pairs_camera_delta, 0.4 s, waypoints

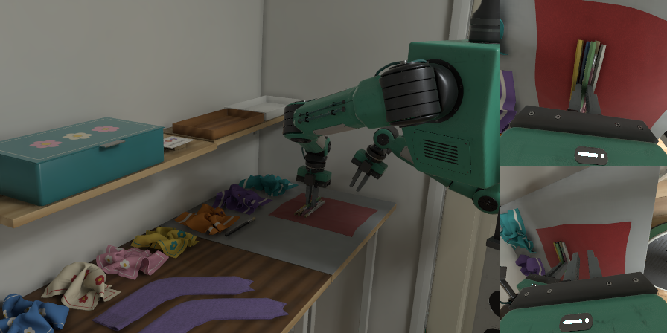R 370 67 1847, -38 80 47, 78 55 -30, 17. L 214 125 1857, -7 95 31, 86 22 -46, 10. Base. Camera 689, 3 -95 -30

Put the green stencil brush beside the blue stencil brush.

R: position x=+0 y=+0 z=+0 | L: position x=+0 y=+3 z=+1 grip=-10 | base forward=+0 left=+0 turn_left=+0.0
